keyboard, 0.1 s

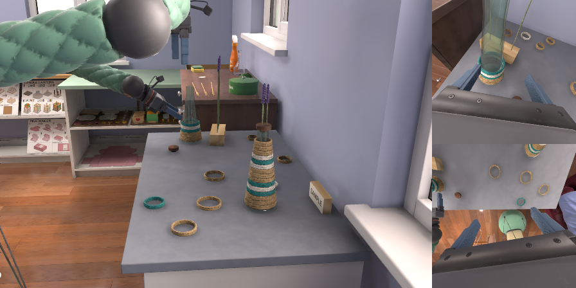R -106 160 1229, 0 100 0, 31 0 -95, 110. L -157 438 1629, 80 57 20, 24 0 -97, 95. Base. Camera 574, 0 33 94, 100 0 0

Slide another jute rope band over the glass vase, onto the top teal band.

R> d1 f1 L> d3 s24
